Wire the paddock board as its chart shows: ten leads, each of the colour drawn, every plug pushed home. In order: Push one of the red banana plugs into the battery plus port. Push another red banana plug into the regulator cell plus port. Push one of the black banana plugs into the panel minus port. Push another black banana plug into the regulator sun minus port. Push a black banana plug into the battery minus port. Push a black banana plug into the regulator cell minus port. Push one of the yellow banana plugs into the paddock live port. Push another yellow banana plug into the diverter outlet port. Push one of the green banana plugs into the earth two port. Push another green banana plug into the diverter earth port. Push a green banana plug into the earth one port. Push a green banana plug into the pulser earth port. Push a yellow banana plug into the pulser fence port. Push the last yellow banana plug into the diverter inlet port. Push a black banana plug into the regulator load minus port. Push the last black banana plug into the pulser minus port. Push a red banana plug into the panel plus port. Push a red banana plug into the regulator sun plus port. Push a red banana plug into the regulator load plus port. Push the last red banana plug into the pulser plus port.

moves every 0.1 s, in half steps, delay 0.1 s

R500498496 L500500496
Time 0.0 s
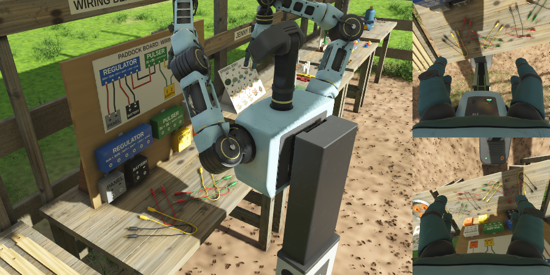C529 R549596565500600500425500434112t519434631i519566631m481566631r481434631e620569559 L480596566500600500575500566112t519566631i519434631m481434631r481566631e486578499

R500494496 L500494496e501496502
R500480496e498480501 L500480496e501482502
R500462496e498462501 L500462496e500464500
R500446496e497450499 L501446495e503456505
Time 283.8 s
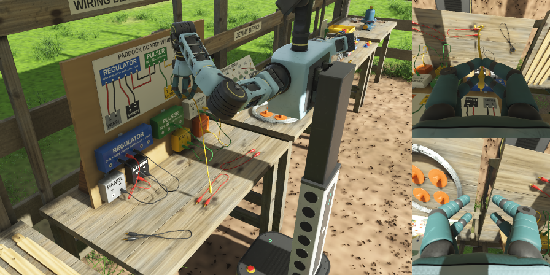C529 R598687702494600502456500410036t519474631i519526631m481526631r481474631e672612679 L479619544500600501447500415000t518508629i519494629m481489631r481512630e511599483

hold
hold
hold
hold
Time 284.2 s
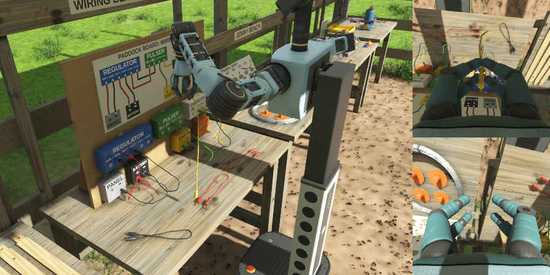C529 R598687702494600502456500410036t519474631i519526631m481526631r481474631e672612679 L479619544500600501447500415000t518508629i519494629m481489631r481512630e511599483

hold
hold
hold
hold
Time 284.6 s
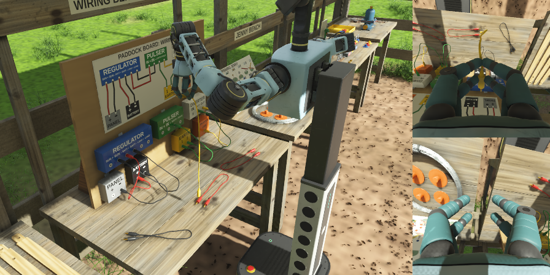C529 R598687702494600502456500410036t519474631i519526631m481526631r481474631e672612679 L479619544500600501447500415000t518508629i519494629m481489631r481512630e511599483

hold
hold
hold
hold
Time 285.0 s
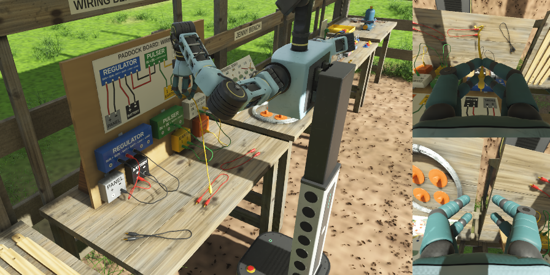C529 R598687702494600502456500410036t519474631i519526631m481526631r481474631e672612679 L479619544500600501447500415000t518508629i519494629m481489631r481512630e511599483

hold
hold
hold
hold
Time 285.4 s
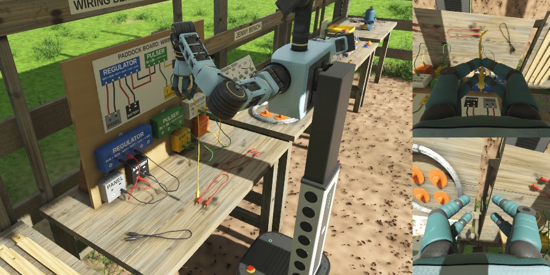C529 R598687702494600502456500410036t519474631i519526631m481526631r481474631e672612679 L479619544500600501447500415000t518508629i519495629m481489631r481512630e511599483

hold
hold
L511518507
L520540518
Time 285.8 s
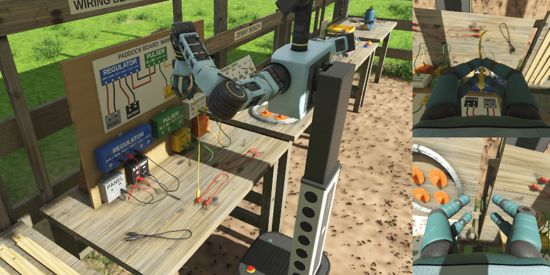C529 R598687702494600502456500410036t519474631i519526631m481526631r481474631e672612679 L480620544500600501447500415000t518508629i519495629m481489631r481512630e511598483

L520564542
L512574563500502500500
L504570581e411602562
L501556591e407602581
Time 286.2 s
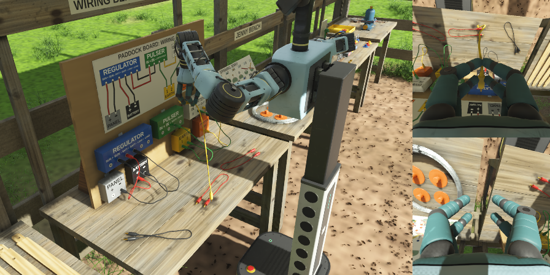C529 R598686702494600503456500410036t519474631i519526631m481526631r481474631e672612679 L482631553500600500447500415000t518508629i519495629m481489631r481512630e505606487

L502546597501502502500e421576587
L516544609e431542595
L533548622501504502500e437524598
L546558628e445508596
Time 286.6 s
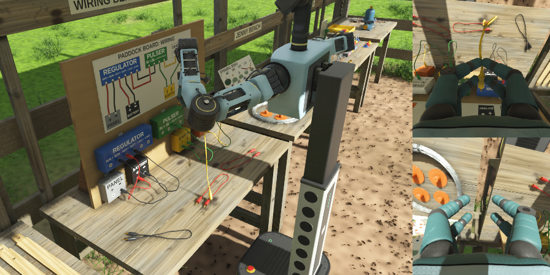C529 R598687702494600503456500410036t519474631i519526631m481526631r481474631e672612679 L484641575499600500445499416000t518508629i519495629m481489631r481512630e492616503

L550568626503504501500e455504599
L547580618503504501500e465516593
L543590612503504501500
L535602605503504501500
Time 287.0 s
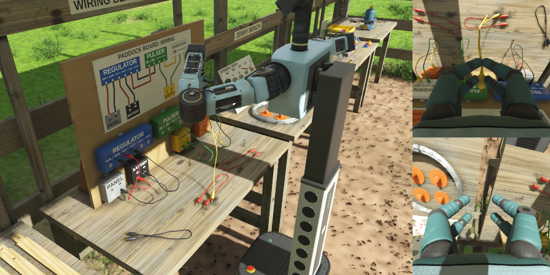C529 R598687702494600503456500410036t519474631i519526631m481526631r481474631e672612679 L491653594499600499444499417000t518508629i519495629m481489631r481512630e484619521

L528608602
L519614598503502501500
L508618595504502500500
L489616595504502500500
